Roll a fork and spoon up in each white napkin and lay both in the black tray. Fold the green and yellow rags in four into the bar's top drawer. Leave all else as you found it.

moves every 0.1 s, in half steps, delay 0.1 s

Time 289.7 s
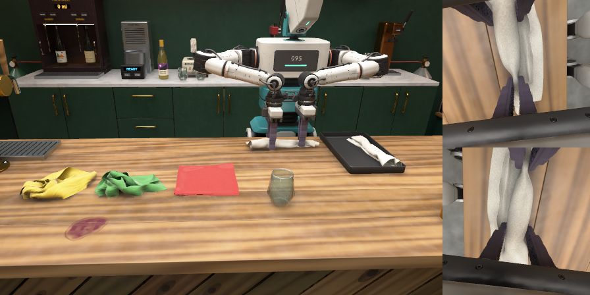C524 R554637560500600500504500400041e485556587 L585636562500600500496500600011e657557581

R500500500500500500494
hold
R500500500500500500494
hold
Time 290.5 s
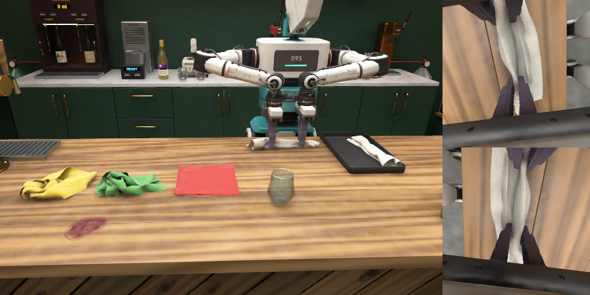C524 R554637560500600500503500400021e485556587 L585636562500600500496500600010e657557581

R501502502502498501500
hold
hold
hold
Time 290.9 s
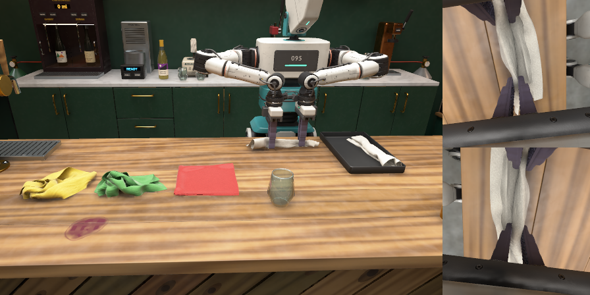C524 R554637559500600499503499400019e485556587 L585636562500600501496499600010e657557581

R499502504502498501494
hold
hold
hold
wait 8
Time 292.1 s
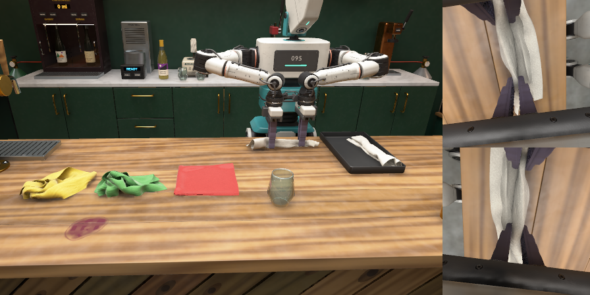C524 R554637560500600499502499400019e485556587 L585636562500600501496499600010e657557581

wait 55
L501498498
R501492502 L501488498
R501480502 L501478496
R499472502502496501504 L501472496
